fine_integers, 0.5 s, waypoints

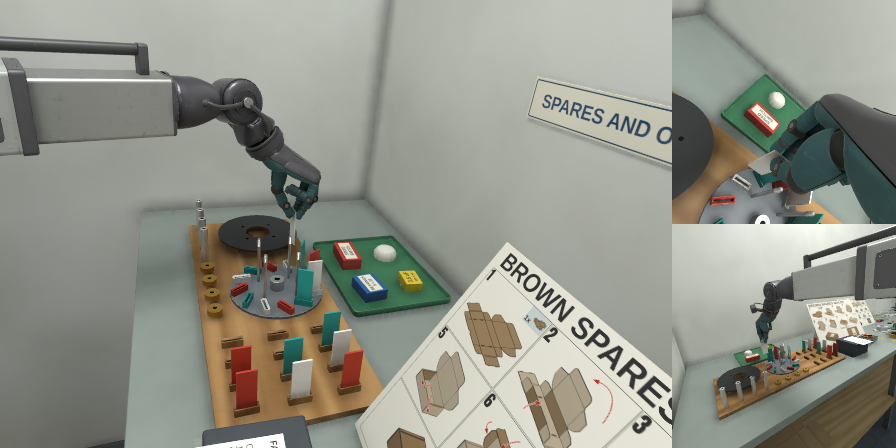R 780 69 992, 0 1 -100, 99 -12 0, 0, tips 15 41 122, 24 55 121, 6 54 123, -8 29 64, -17 31 56. Base. Camera 439 -605 1335, 49 76 -43, 86 -50 9
77955,6880,99200,-23475,-20723,-94,0,1480,4081,12156,2361,5472,12097,618,5420,12278,-813,2890,6380,-1734,3139,5647,0,0,0

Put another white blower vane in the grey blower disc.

77901,6793,95688,-22236,-21954,-186,0,1507,5191,11730,2256,4977,11929,523,4760,11916,-860,2926,6249,-1670,3141,5723,2,-1,0
